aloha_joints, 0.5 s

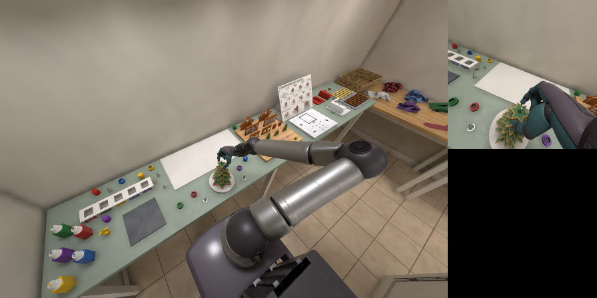R joints 98 65 68 120 -51 20 -1, 422 -149 207, 0 37 -93, 100 1 0, 24, tips 15 20 124, 15 74 125, 6 45 67, -10 42 59, -22 40 53. Torso joints 848. Base. Camera 6 109 890, 55 -36 -76, -55 -84 0
[1.710, 1.137, 1.188, 2.101, -0.887, 0.348, -0.018, 0.25, 0.015, 0.020, 0.124, 0.015, 0.074, 0.125, 0.006, 0.045, 0.067, -0.010, 0.042, 0.059, -0.022, 0.040, 0.053, 0.848, 0.000, 0.000, 0.000]

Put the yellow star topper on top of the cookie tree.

[1.746, 1.116, 1.259, 2.098, -0.844, 0.409, -0.026, 0.29, 0.015, 0.017, 0.124, 0.015, 0.077, 0.125, 0.006, 0.044, 0.074, -0.010, 0.040, 0.065, -0.021, 0.040, 0.059, 0.848, 0.000, 0.000, 0.000]
